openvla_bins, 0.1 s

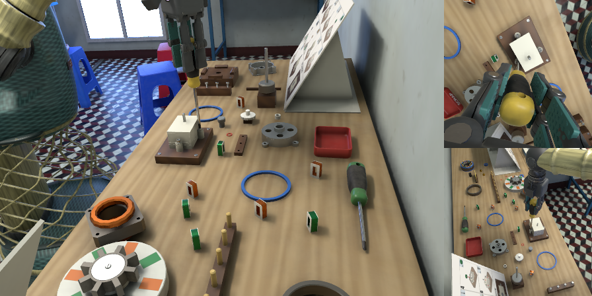R -67 -182 746, 9 86 51, -53 -39 75, 31. Camera 423, -8 -86 -51

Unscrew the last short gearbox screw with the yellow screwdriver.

128 128 128 124 89 106 48
